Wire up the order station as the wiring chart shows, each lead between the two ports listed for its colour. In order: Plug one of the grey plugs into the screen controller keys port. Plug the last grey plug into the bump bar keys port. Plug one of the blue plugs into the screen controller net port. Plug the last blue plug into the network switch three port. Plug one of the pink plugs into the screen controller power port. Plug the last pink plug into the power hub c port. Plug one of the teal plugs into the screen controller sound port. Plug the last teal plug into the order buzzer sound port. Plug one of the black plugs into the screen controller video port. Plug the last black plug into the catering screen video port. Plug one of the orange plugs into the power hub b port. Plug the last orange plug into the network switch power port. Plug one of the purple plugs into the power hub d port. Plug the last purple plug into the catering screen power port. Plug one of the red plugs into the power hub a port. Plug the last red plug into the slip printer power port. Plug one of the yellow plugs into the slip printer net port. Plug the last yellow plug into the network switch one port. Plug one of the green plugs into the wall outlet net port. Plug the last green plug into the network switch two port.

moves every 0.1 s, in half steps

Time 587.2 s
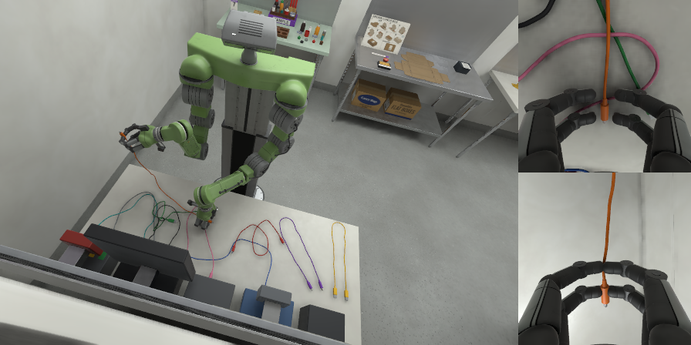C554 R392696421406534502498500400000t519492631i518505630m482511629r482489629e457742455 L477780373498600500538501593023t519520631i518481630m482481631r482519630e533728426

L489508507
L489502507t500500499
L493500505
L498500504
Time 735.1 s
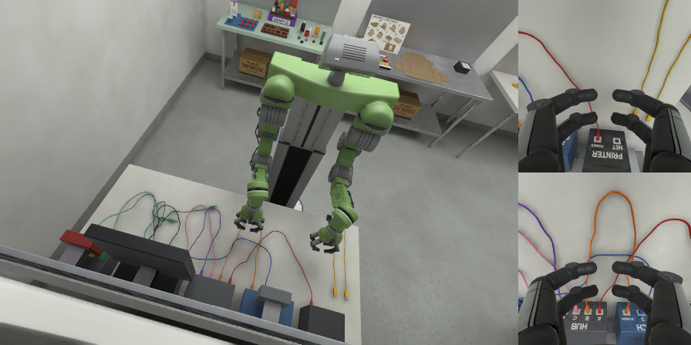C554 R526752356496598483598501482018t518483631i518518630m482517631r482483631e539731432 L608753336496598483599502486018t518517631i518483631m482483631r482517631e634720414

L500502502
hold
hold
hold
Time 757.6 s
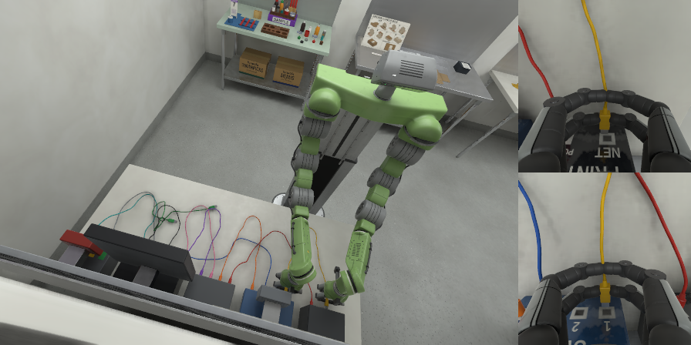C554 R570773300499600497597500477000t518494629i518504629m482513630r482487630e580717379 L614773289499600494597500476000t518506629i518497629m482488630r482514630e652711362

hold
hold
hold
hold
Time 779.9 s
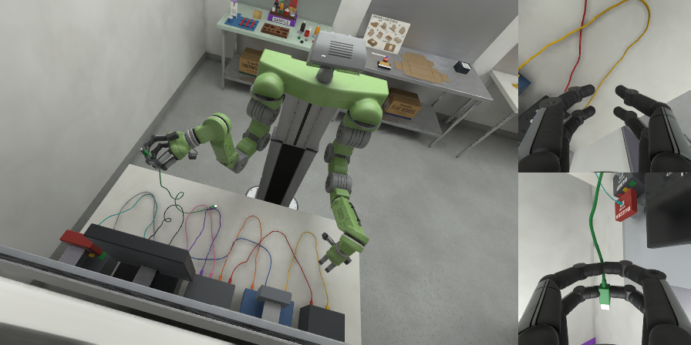C554 R434660374412537470532500405000t518493629i518504630m482512628r482487629e505708417 L613747320503600496580500560029t519522646i518478646m482478646r482522646e622709395

R498416502496506516500
R500416502496506516500
R500416502496508516500
R500416502494508515500
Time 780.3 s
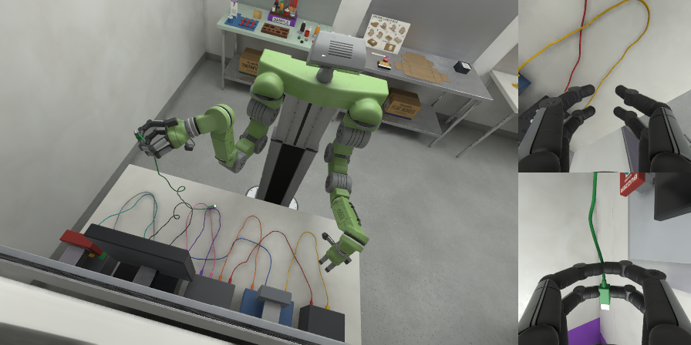C554 R433642374407526474527500404000t518493629i518504630m482512628r482487629e504699410 L613747320503600496580500560029t519522646i518478646m482478646r482522646e622709395

R500416502494508515500
R500416502496508516500
R500416502496506516500
R500418502496506514500
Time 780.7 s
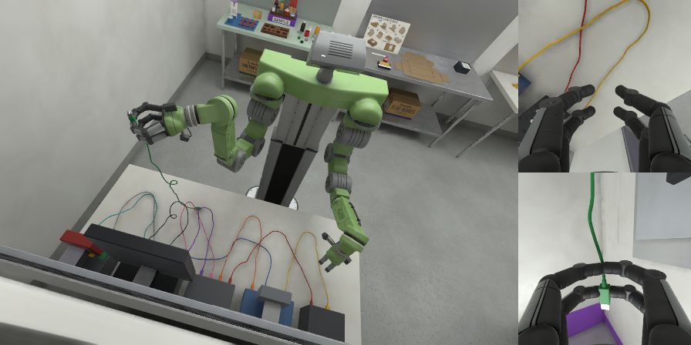C554 R432625374404516478522500402000t518493629i518504630m482512628r482487629e502689404 L613747320503600496580500560029t519522646i518478646m482478646r482522646e622709395

R502426502497504510500
R504434502499502506500
R502438504
R502444504500500502500
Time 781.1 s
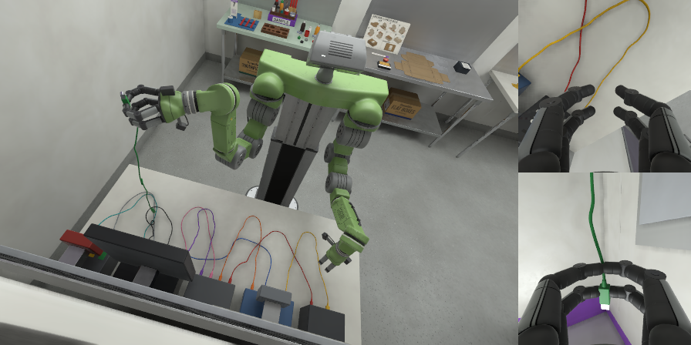C554 R432610374403511481519500402000t518493629i518504630m482512628r482487629e501678401 L613747320503600496580500560029t519522646i518478646m482478646r482522646e622709395

R502456504
R504468502
R502474502
R502474502
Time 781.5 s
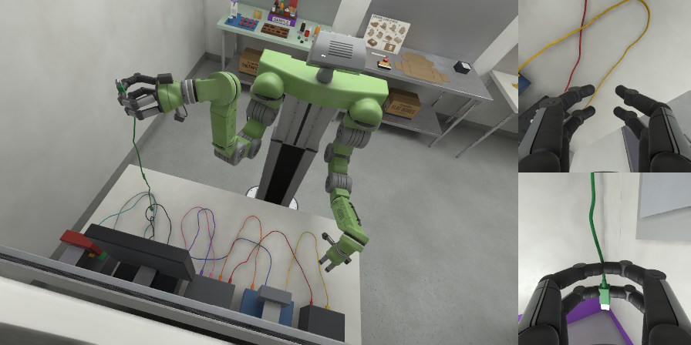C554 R432603374402511481519500402000t518493629i518504630m482512628r482487629e501671399 L613747320503600496580500560029t519522646i518478646m482478646r482522646e622709395

R502474502
R502472502500500502500
R502458504500500504500
R502442504497500508500
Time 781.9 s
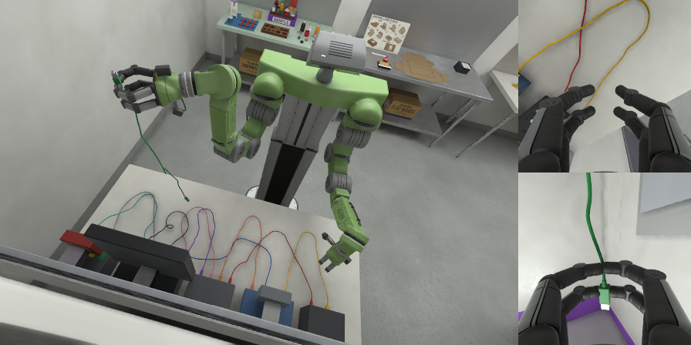C554 R432596374402510481519500402000t518493629i518504630m482512628r482487629e500665399 L613747320503600496580500560029t519522646i518478646m482478646r482522646e622709395

R502424504497500510500
R502412502497498512500
R502410502499498512500
R502416504499500512500
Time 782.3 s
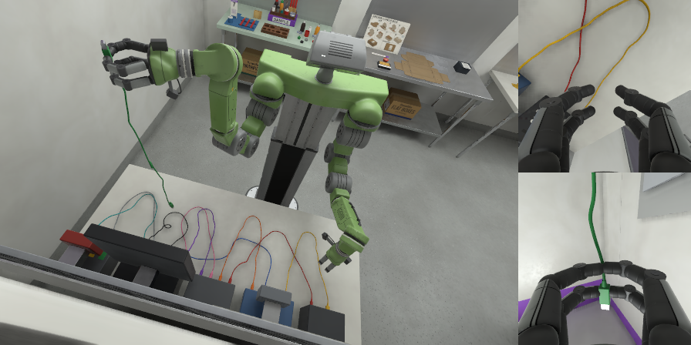C554 R432579374402503480520500402000t518493629i518504630m482512628r482487629e500653398 L613747320503600496580500560029t519522646i518478646m482478646r482522646e622709395

R502436504497500510500
R502458504
R502480502
hold
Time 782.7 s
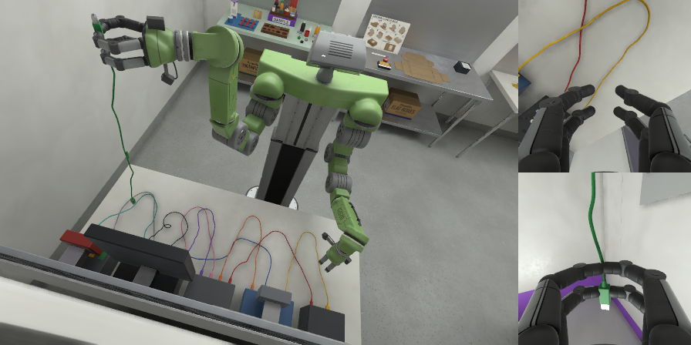C554 R432569374402499481519500402000t518493629i518504630m482512628r482487629e500645398 L613747320503600496580500560029t519522646i518478646m482478646r482522646e622709395

hold
R502498504500500502500
R502498504
hold
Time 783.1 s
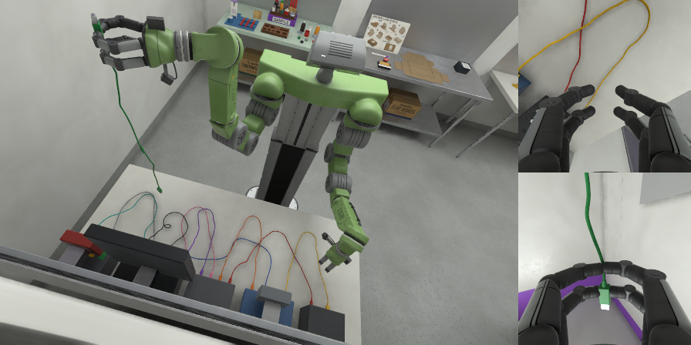C554 R431569374402498481519500402000t518493629i518504630m482512628r482487629e499646398 L613747320503600496580500560029t519522646i518478646m482478646r482522646e622709395

hold
hold
hold
R504498504
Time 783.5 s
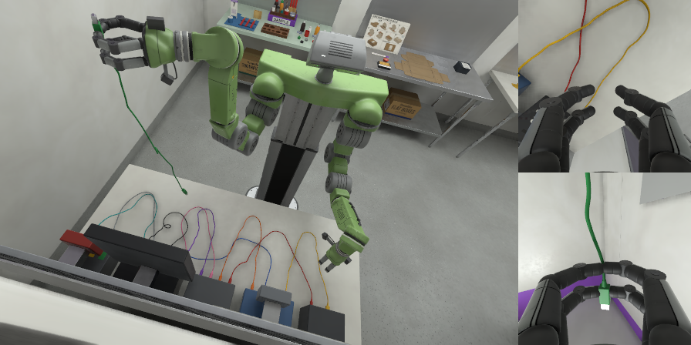C554 R431569374402498481519500402000t518493629i518504630m482512628r482487629e499646398 L613747320503600496580500560029t519522646i518478646m482478646r482522646e622709395

hold
hold
hold
hold
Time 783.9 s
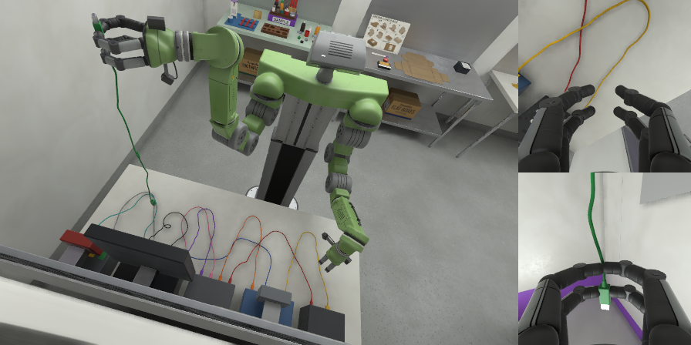C554 R432569374402498481519500402000t518493629i518504630m482512628r482487629e499646398 L613747320503600496580500560029t519522646i518478646m482478646r482522646e622709395

hold
hold
hold
hold
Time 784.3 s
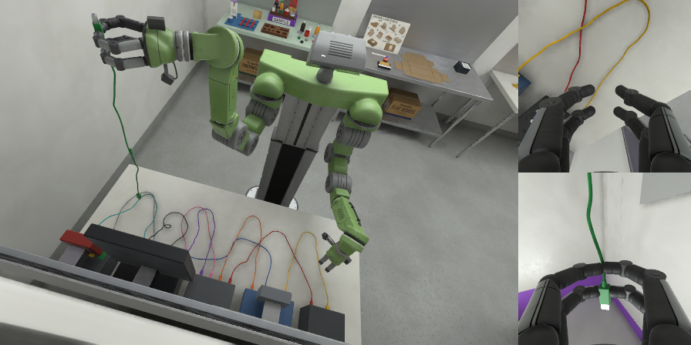C554 R432569374402498481519500402000t518493629i518504630m482512628r482487629e499646398 L613747320503600496580500560029t519522646i518478646m482478646r482522646e622709395

hold
hold
hold
hold
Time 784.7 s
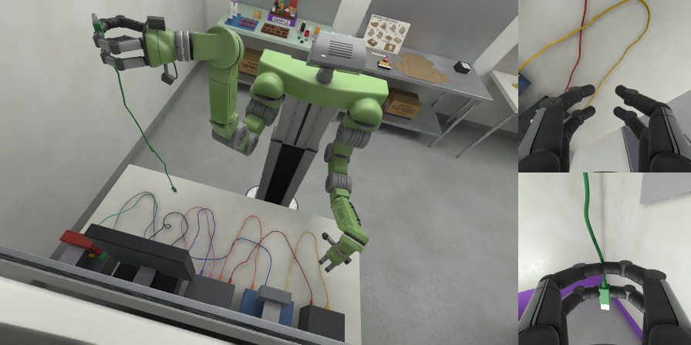C554 R432569374402498481519500402000t518493629i518504630m482512628r482487629e499646398 L613747320503600496580500560029t519522646i518478646m482478646r482522646e622709395

hold
hold
hold
hold
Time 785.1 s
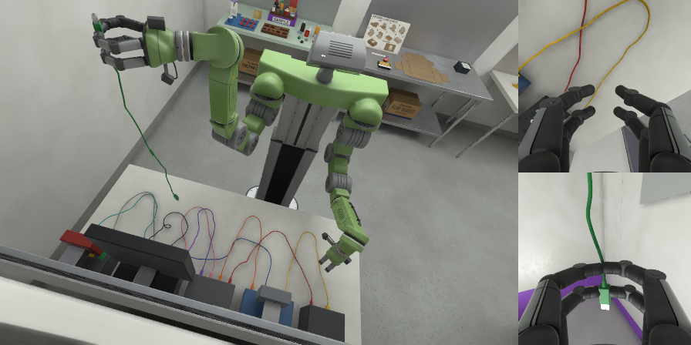C554 R432569374402498481519500402000t518493629i518504630m482512628r482487629e499646398 L613747320503600496580500560029t519522646i518478646m482478646r482522646e622709395

hold
hold
hold
hold
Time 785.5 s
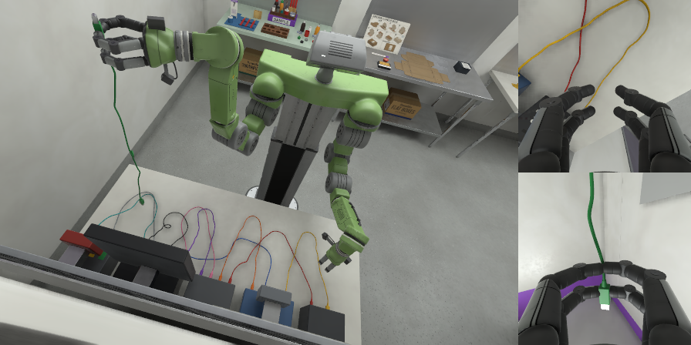C554 R432569374402498481519500402000t518493629i518504630m482512628r482487629e499646398 L613747320503600496580500560029t519522646i518478646m482478646r482522646e622709395

hold
hold
hold
hold
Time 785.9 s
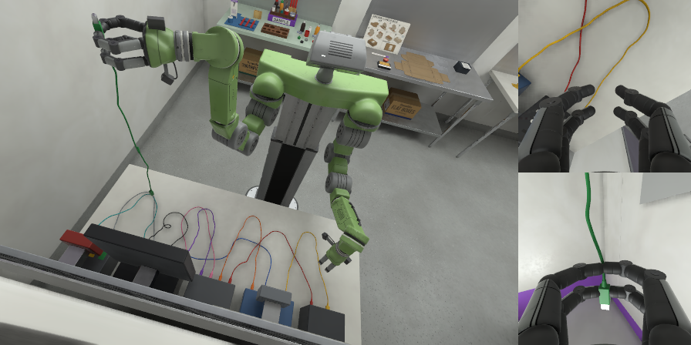C554 R432569374402498481519500402000t518493629i518504630m482512628r482487629e499646398 L613747320503600496580500560029t519522646i518478646m482478646r482522646e622709395

hold
hold
hold
hold
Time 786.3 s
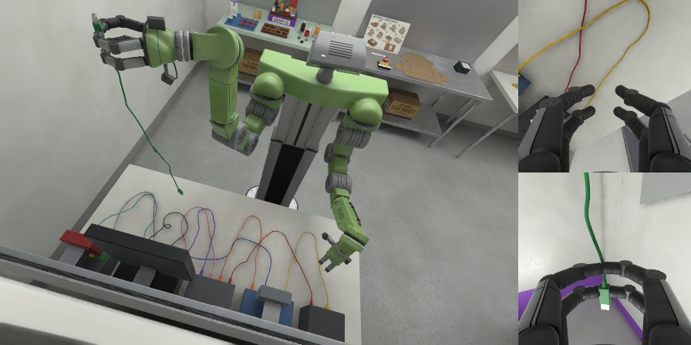C554 R432569374402498481519500402000t518493629i518504630m482512628r482487629e499646398 L613747320503600496580500560029t519522646i518478646m482478646r482522646e622709395

hold
hold
hold
hold
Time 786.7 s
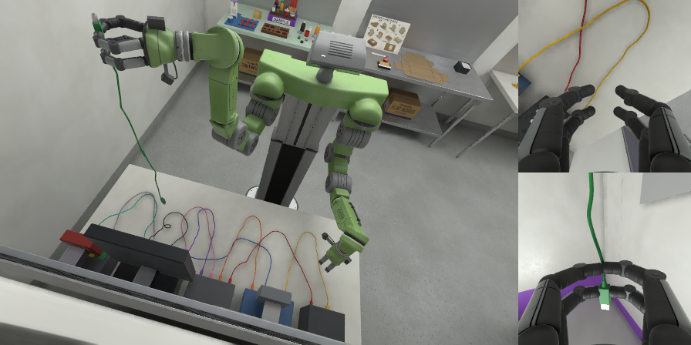C554 R432569374402498481519500402000t518493629i518504630m482512628r482487629e499646398 L613747320503600496580500560029t519522646i518478646m482478646r482522646e622709395

hold
hold
hold
hold
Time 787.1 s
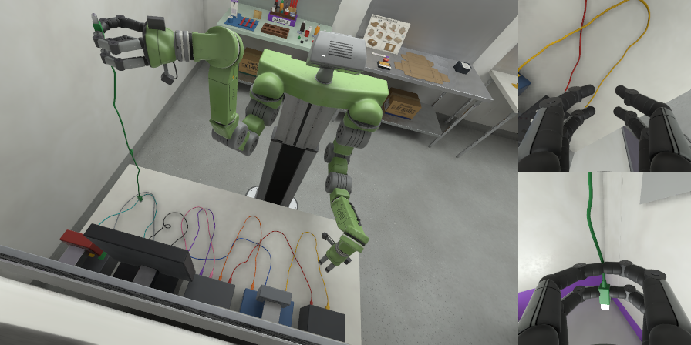C554 R432569374402498481519500402000t518493629i518504630m482512628r482487629e499646398 L613747320503600496580500560029t519522646i518478646m482478646r482522646e622709395

hold
hold
hold
hold
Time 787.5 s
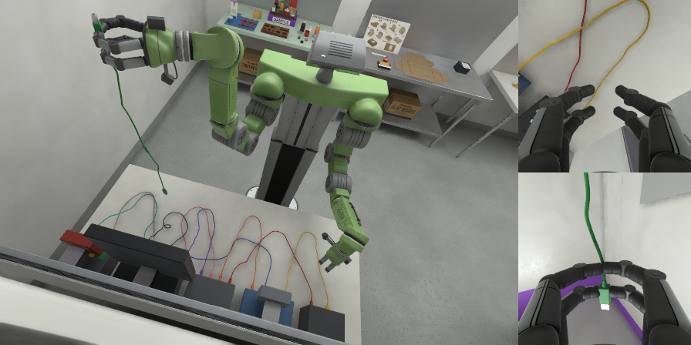C554 R432569374402498481519500402000t518493629i518504630m482512628r482487629e499646398 L613747320503600496580500560029t519522646i518478646m482478646r482522646e622709395

hold
hold
hold
hold
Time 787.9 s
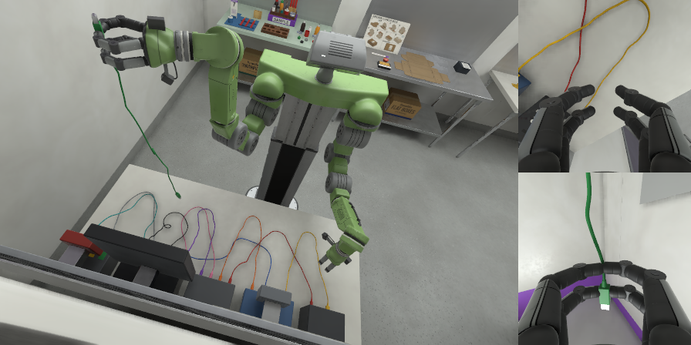C554 R432569374402498481519500402000t518493629i518504630m482512628r482487629e499646398 L613747320503600496580500560029t519522646i518478646m482478646r482522646e622709395

hold
hold
hold
hold
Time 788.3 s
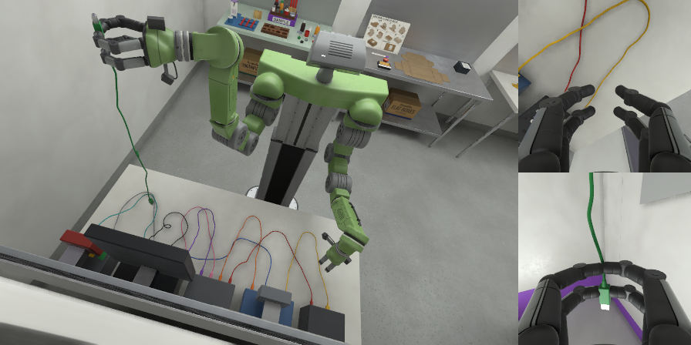C554 R432569374402498481519500402000t518493629i518504630m482512628r482487629e499646398 L613747320503600496580500560029t519522646i518478646m482478646r482522646e622709395

hold
hold
hold
hold
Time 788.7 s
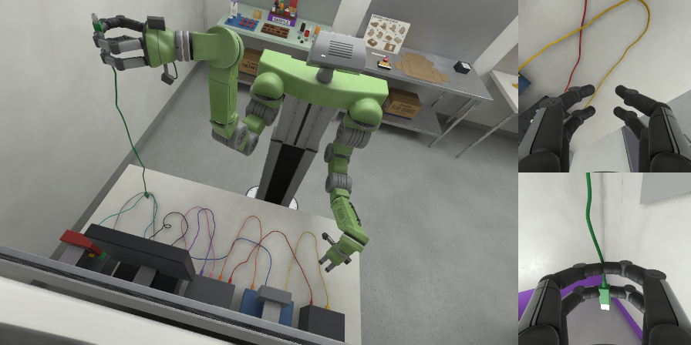C554 R432569374402498481519500402000t518493629i518504630m482512628r482487629e499646398 L613747320503600496580500560029t519522646i518478646m482478646r482522646e622709395

hold
hold
hold
hold
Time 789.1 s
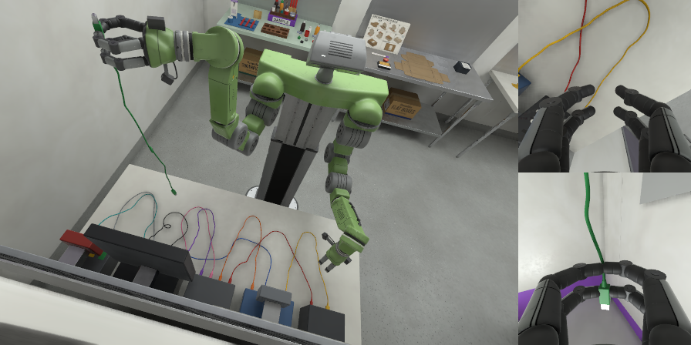C554 R432569374402498481519500402000t518493629i518504630m482512628r482487629e499646398 L613747320503600496580500560029t519522646i518478646m482478646r482522646e622709395

hold
hold
hold
hold
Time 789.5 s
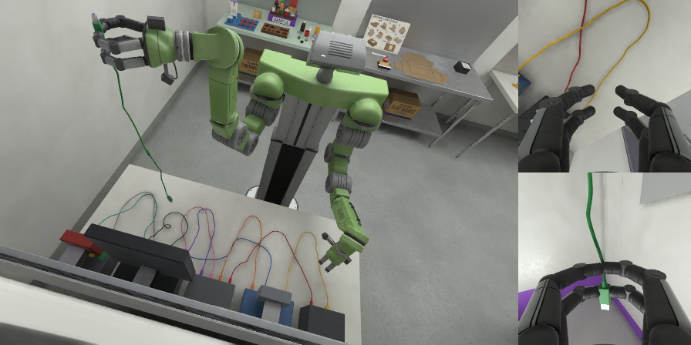C554 R432569374402498481519500402000t518493629i518504630m482512628r482487629e499646398 L613747320503600496580500560029t519522646i518478646m482478646r482522646e622709395

hold
hold
hold
hold
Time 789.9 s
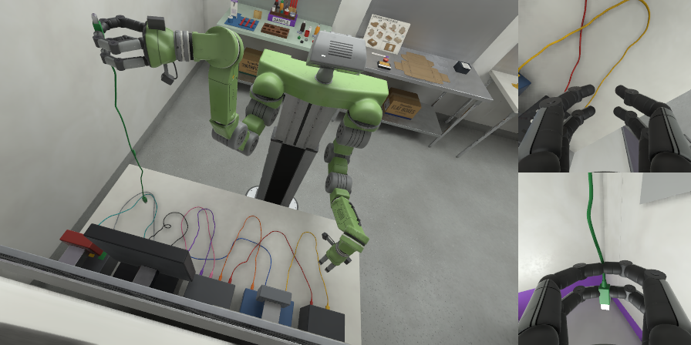C554 R432569374402498481519500402000t518493629i518504630m482512628r482487629e499646398 L613747320503600496580500560029t519522646i518478646m482478646r482522646e622709395

hold
hold
hold
hold
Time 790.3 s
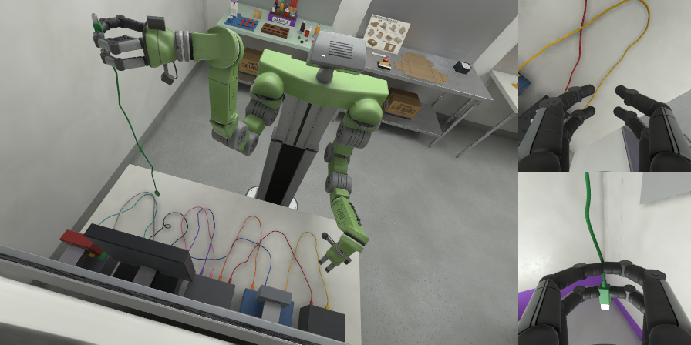C554 R432569374402498481519500402000t518493629i518504630m482512628r482487629e499646398 L613747320503600496580500560029t519522646i518478646m482478646r482522646e622709395

hold
hold
hold
hold
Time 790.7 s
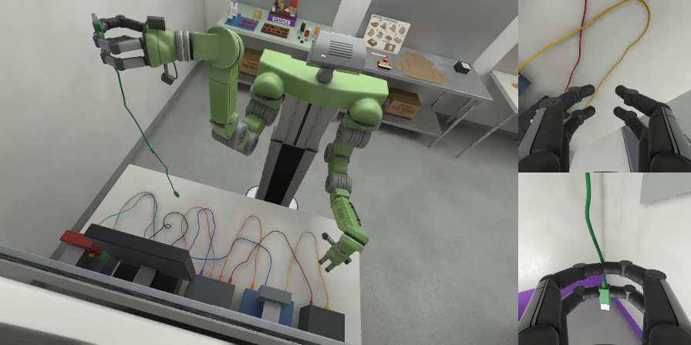C554 R432569374402498481519500402000t518493629i518504630m482512628r482487629e499646398 L613747320503600496580500560029t519522646i518478646m482478646r482522646e622709395

hold
hold
hold
hold
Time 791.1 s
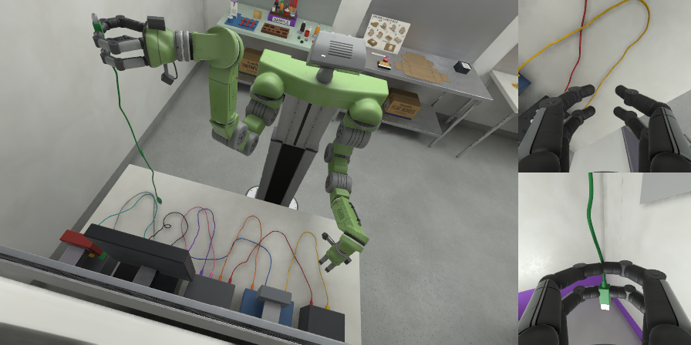C554 R432569374402498481519500402000t518493629i518504630m482512628r482487629e499646398 L613747320503600496580500560029t519522646i518478646m482478646r482522646e622709395

hold
hold
hold
hold
